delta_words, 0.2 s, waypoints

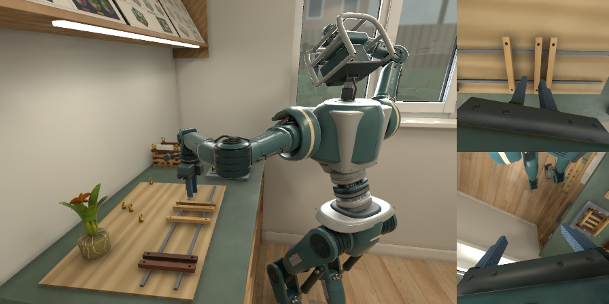R 448 93 1218, 0 100 0, -89 0 -46, 110. L -141 448 824, 0 100 0, 34 0 94, 24. Base. Camera 550, -1 34 94, 100 2 0

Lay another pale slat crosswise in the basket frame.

R up 1 L left 10 down 20 near 40 ccw 9 B499500500
